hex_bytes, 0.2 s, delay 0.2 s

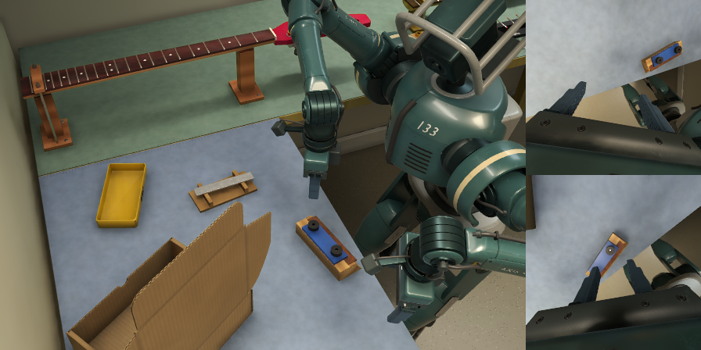R 107 935 886, 0 100 0, 16 0 99, 47. L 226 889 587, -14 96 24, 12 -22 97, 90. Base. Camera 1116, 0 72 70, 100 1 0

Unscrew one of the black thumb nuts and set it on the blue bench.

7F07E88EE7EF8039C79358378ED9367608B99882E9800800800
